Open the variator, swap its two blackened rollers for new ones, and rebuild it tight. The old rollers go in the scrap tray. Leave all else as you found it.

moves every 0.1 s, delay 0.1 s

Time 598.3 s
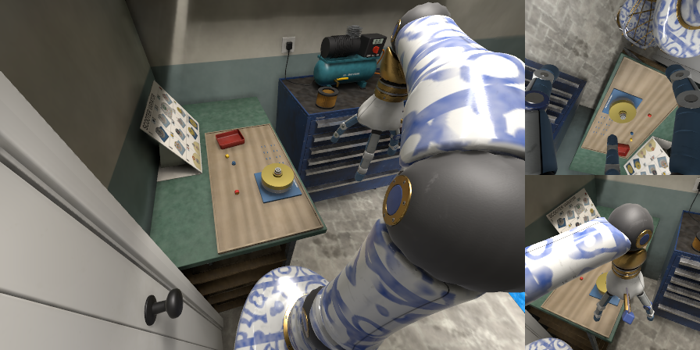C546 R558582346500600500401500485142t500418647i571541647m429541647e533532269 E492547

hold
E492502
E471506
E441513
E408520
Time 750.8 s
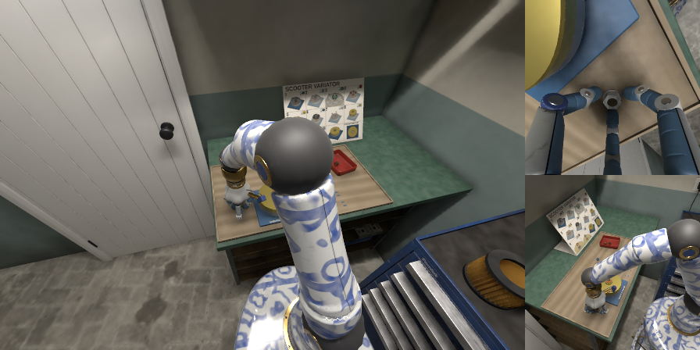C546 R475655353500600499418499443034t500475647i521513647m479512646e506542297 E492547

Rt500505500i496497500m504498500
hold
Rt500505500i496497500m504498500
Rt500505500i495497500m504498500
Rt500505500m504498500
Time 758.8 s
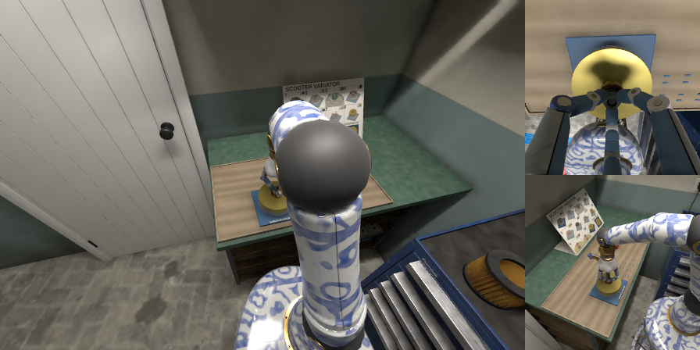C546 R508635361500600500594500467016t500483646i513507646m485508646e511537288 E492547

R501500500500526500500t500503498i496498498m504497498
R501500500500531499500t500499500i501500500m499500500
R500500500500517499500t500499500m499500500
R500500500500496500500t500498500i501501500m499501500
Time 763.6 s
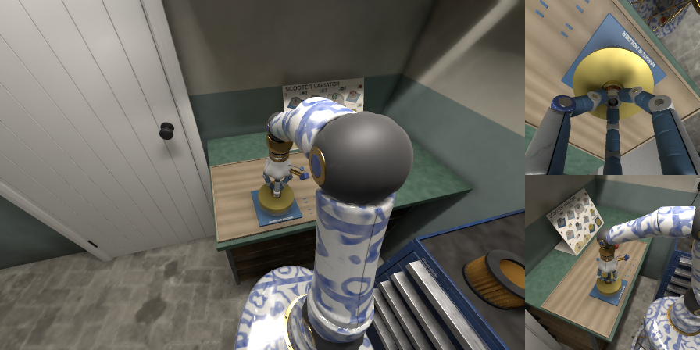C546 R508635361500600500406500466017t500484646i515508646m486508646e521536289 E492547

R500499500500555500500
R499500500500555500500e493501499
R499500500501555500500
R499499500501554500500
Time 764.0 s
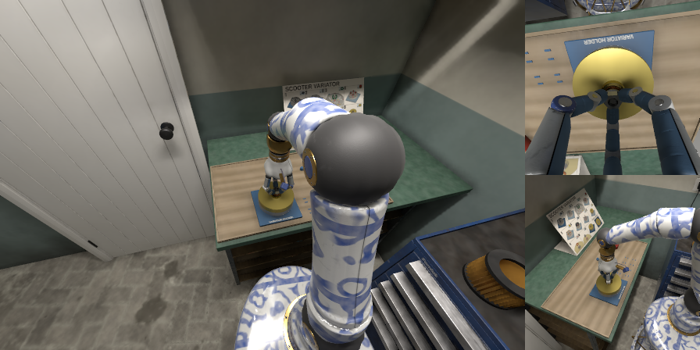C546 R508635361500600500412500547017t500484646i515508646m486508646e519536289 E492547

R500499500500556500500
R499500501500555500500
R499500501501555500500
R499499501501556500500
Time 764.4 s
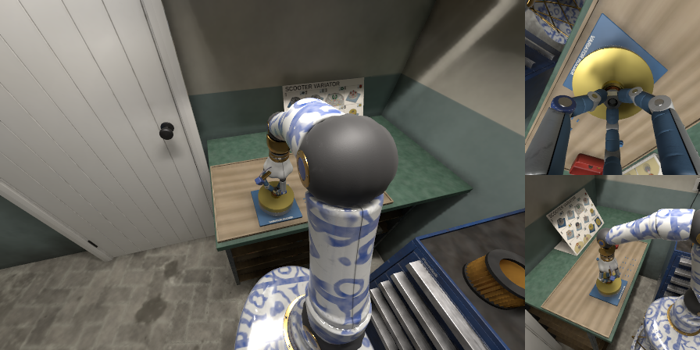C546 R508635361500600500476500597017t500484646i515508646m486508646e518536289 E492547

R499499501500555500500
R500500501500554500500
R500500501501554500500
R500500501501555500500
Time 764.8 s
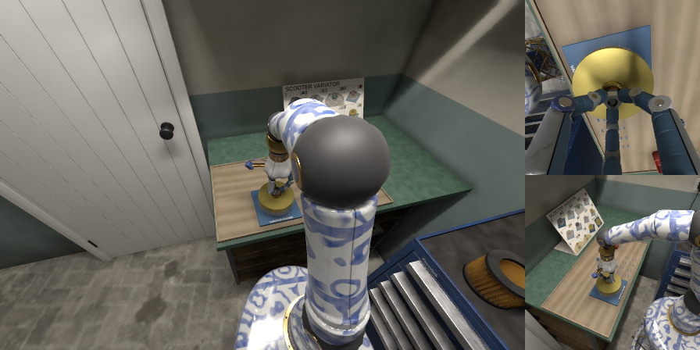C546 R508635361500600499555501583017t500484646i514508646m486508646e516537289 E492547

R500500501501556500500e491501498
R500500501501555499500m514490491
R500500501500555499500
R500500501500555500500
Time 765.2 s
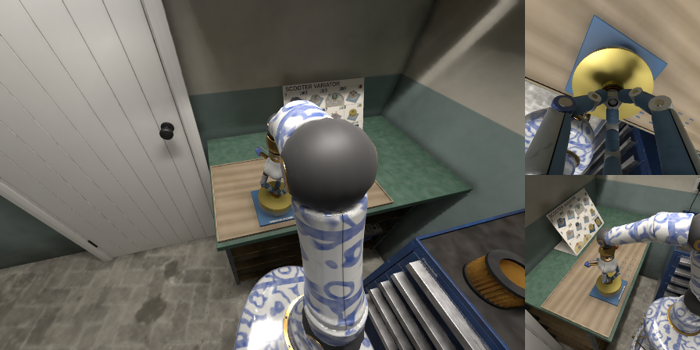C546 R508635361500600500599500515017t500484646i514509646m486508646e513537288 E492547

R500500501501554500500t500510495i489494494m511493493
R501500500501548499500t500503498i496497498m504497498
R501500500500539500500t500499500i501500500m500500501
R500499500500518500500t500499500m499500500
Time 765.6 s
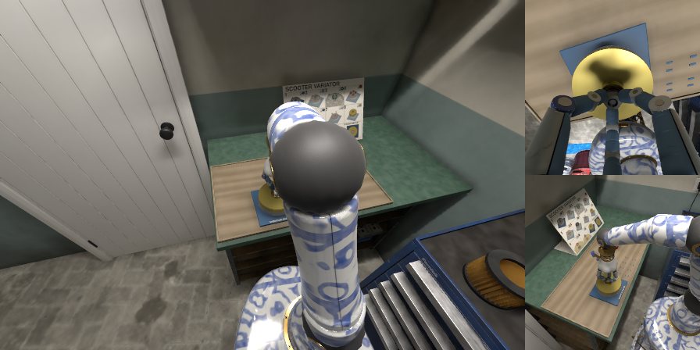C546 R508635361500600500581500442018t500484646i515509646m485508646e510538287 E492547

R500500500500498500500t500498500i501501500m499501500
R500500500500487500500t500498500i502501500m498501499
R500500500500484500500t500494500i505503500m496502500
R500500500500483500500m496502500
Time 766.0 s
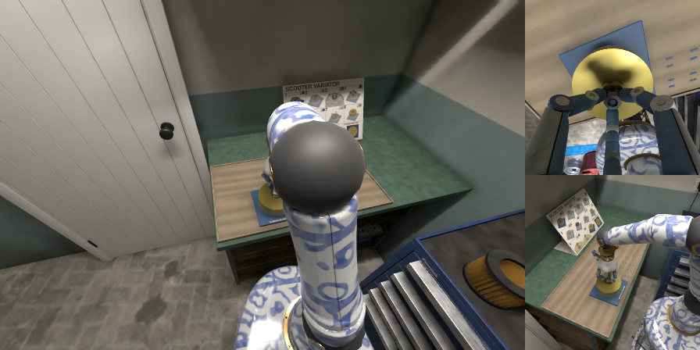C546 R507635361500600500583500444023t500481647i517510646m483510646e510538287 E492547

R500500500500483500500i503502500m497502500
R500499500500483500500
R500499500500483500500
R500500500500483500500
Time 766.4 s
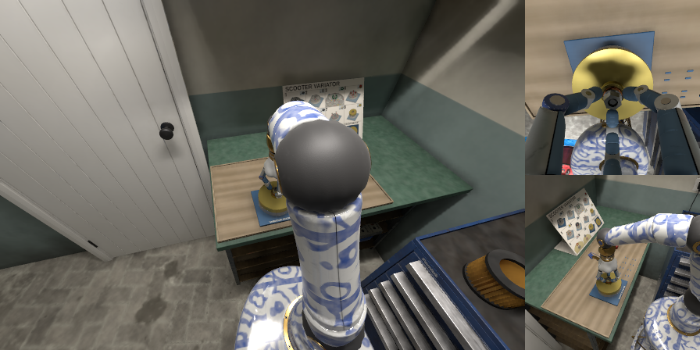C546 R508635361500600500594500467031t500476647i521512646m480512646e511537287 E492547

R500500500500483500500
R501500500500484500500
R500500500500484500500
R500500500500483500500
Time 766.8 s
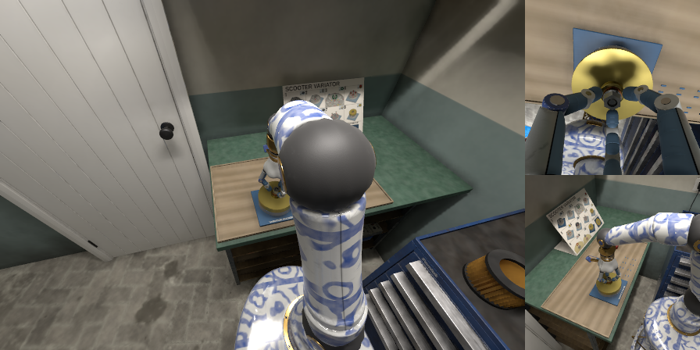C546 R508635361500600500600500492032t500476647i521512646m479512646e512537288 E492547

R500500500500481500500
R500500500500469500500
R500499500499456500500
R501499500499451500500
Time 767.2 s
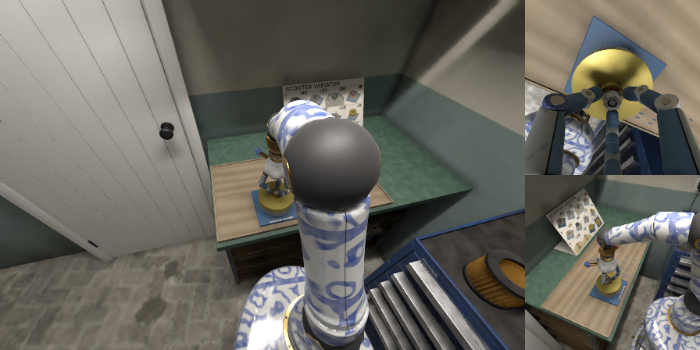C546 R508635361500600500594500533032t500476647i521512646m479512646e514537288 E492547

R500500500500450501500
R500500500500449500500
R500500500500449500500
R500500500499449500500
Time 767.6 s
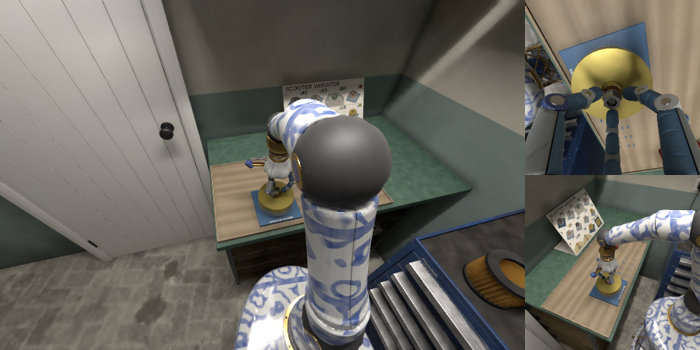C546 R508635361500600500545499589032t500476647i521512646m479512646e516537288 E492547

R500500500499449500500
R500500500500450500500
R500499500500449500500
R500499500499449500500
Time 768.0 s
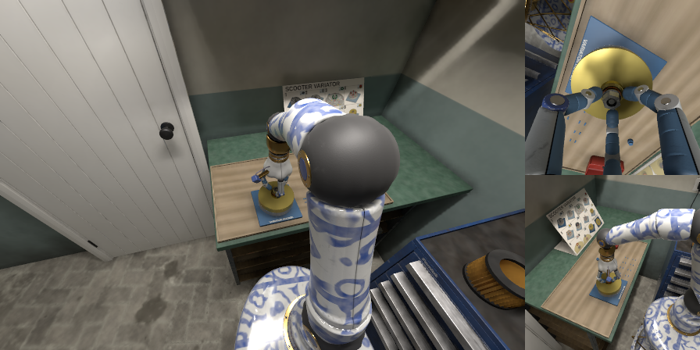C546 R508635361500600500470500595032t500476647i521512646m479512646e518536288 E492547

R500500500499450500500
R500500500500449500500
R500500500500449500500
R500500500499450500500
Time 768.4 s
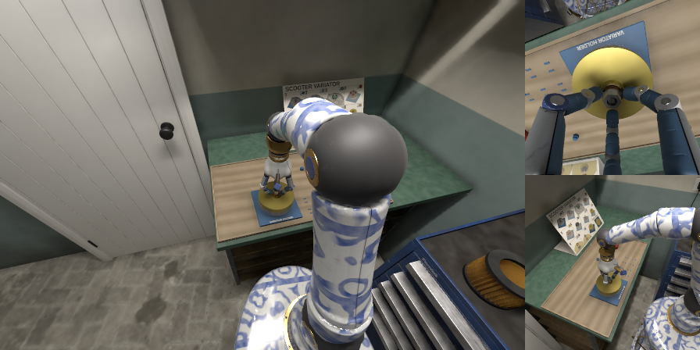C546 R507635361500600500412500547032t500476647i521512646m479512646e520536289 E492547

R500500500499449500500
R500500500500449500500e500500500
R500500500500450500500
R500500500500450500500
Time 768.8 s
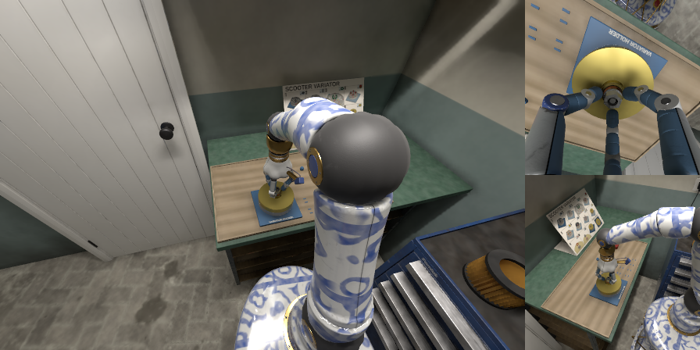C546 R507635361500600500404500472032t500476647i521512646m479512646e521536289 E492547

R501500500500450500500
R501499500499449500500
R500499500499451500500t500503500i499499500m502499500
R500500500500459500500t500505500i497498500m504498500
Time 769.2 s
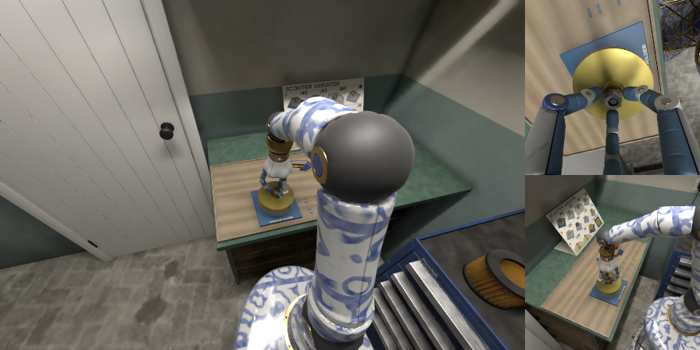C546 R508635361500600500450500413032t500476647i521512646m479512646e522536290 E492547

R500500499500469500500t500505500
R500500500500483500500t500505500i496498500m504498500
Rt500505500i496498500m504498500
Rt500505500i496498500m504498500
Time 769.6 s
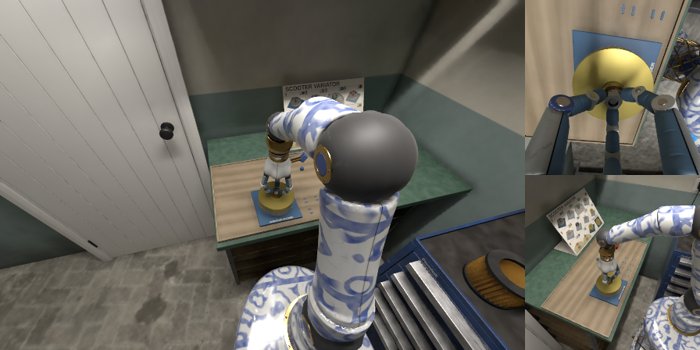C546 R508635361500600500486500401022t500483647i517510646m484510646e523536290 E492547

Rt500501500i500499500m500499500
R500500499500504500500t500505497i494496497m506496497
R500500499500523500500t500510495i488493493m512493493
R500500500500544500500t500513493i484491491m516491490
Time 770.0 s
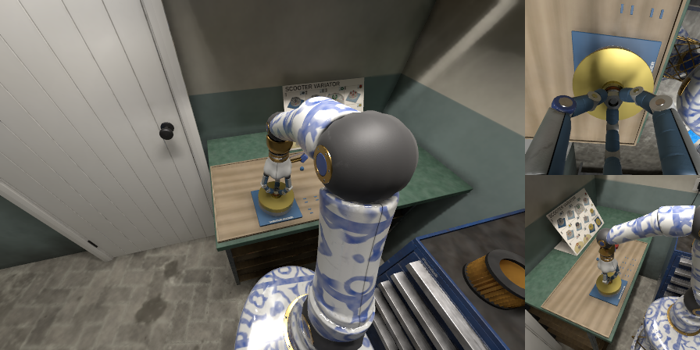C546 R508635361500600500479500402018t500484647i516509646m485509646e523536290 E492547

R500499500500553500500m515491491
R500499500501554500500i485493492m514491492
R500499500501555500500
R500499499500556500500i484493492
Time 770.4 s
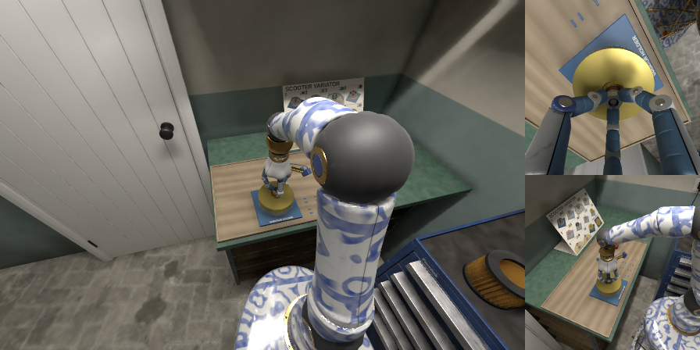C546 R508635361500600500416500446017t500485646i516508646m486509646e522536289 E492547

R499499500500556500500
R499499500500555500500e493500499
R499499500501555500500
R499499500501555500500
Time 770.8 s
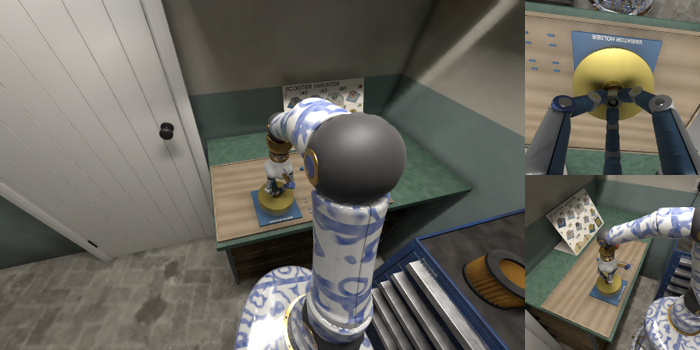C546 R508635361500600500404500527017t500484646i515508646m486508646e520536289 E492547

R500499500500555500500
R499499501500555500500
R499499501501555500500
R499499500501555500500
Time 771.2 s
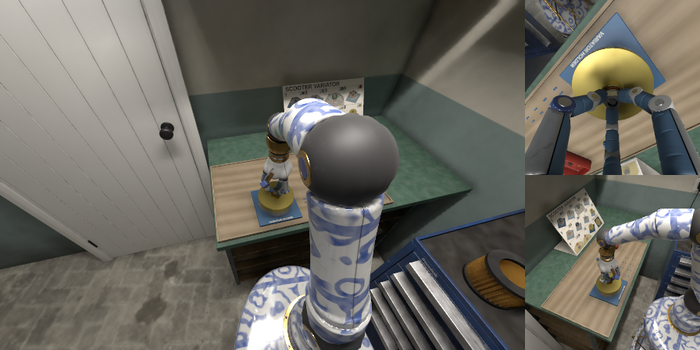C546 R508635361500600500456500590017t500484646i515508646m486508646e518537289 E492547

R500499501500555500500
R500499501500555500500
R500499501501555500500
R500499501501555500500
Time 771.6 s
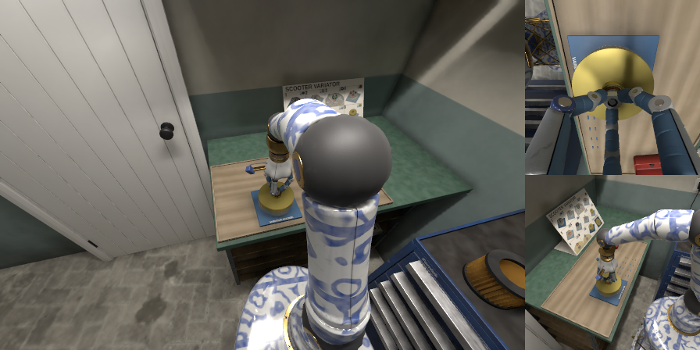C546 R508636361500600499537501593017t500484646i515508646m485508646e517537289 E492547

R500499501501555500500e492501498
R500499501501555500500
R500499501500555500500i486494493
R500499501500552500500
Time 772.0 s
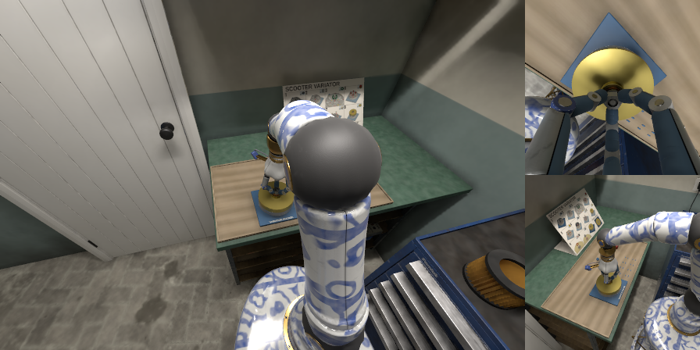C546 R508636361500600500594500535017t500484646i514508646m485508646e514537288 E492547

R500499501500540499500
R501499500501526499500
R501499500501519500500i486492492m515491491
R501499500500518500500
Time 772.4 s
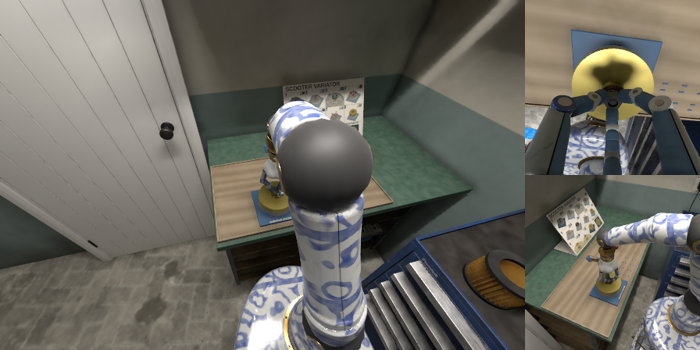C546 R508635361500600500598500481017t500485646i514509646m485508646e512537288 E492547

R501499501500518500500
R500499501500517500500t500510495i490494494m511493494
R500499500500516500500t500503498i496498498m504498498
R501499500500514500500t500499500i501500500m499500500
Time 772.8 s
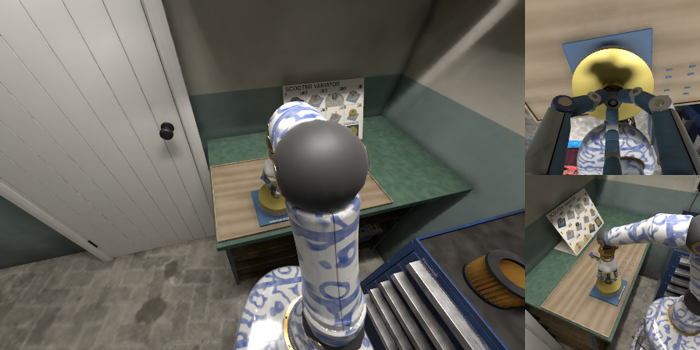C546 R507636361500600500590500456017t500484646i515508646m485508646e511538288 E492547

R501499500500513500500t500499500i501501500m499500500
R500500500500513500500t500498500i501501500m499501500
R500500500500513500500t500498500i502502500m498501500
R500500500500511499500t500495500i504503500m496502500
